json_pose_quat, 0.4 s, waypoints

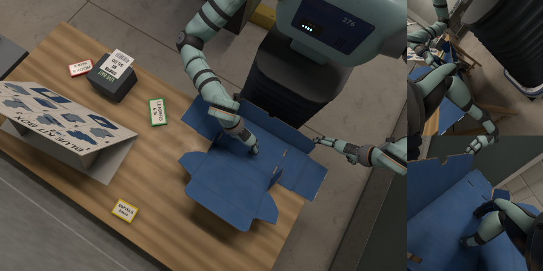R 404 -24 874, 0 1 -100, 10 100 1, 57, tips 13 4 104, 17 74 105, 3 73 105. L 269 239 878, 1 0 -100, -3 100 0, 81, tips 12 31 89, 18 -110 89, 3 -111 91. Base. Camera 699 -34 1732, -27 -13 -95, -54 84 4
{"right": {"position": [0.404, -0.024, 0.874], "rotation": [0.001, 0.048, 0.999, 0.004], "gripper": 0.057, "thumb": [0.013, 0.004, 0.104], "index": [0.017, 0.074, 0.105], "middle": [0.003, 0.073, 0.105]}, "left": {"position": [0.269, 0.239, 0.878], "rotation": [0.004, -0.014, 1.000, -0.002], "gripper": 0.081, "thumb": [0.012, 0.031, 0.089], "index": [0.018, -0.110, 0.089], "middle": [0.003, -0.111, 0.091]}, "base": [0.000, 0.000, 0.000]}

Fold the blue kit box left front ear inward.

{"right": {"position": [0.405, -0.026, 0.864], "rotation": [-0.001, 0.047, 0.999, -0.001], "thumb": [0.012, 0.004, 0.104], "index": [0.017, 0.073, 0.105], "middle": [0.004, 0.074, 0.105]}, "left": {"position": [0.324, 0.226, 0.887], "rotation": [0.000, -0.013, 1.000, 0.024], "thumb": [0.012, 0.031, 0.090]}}
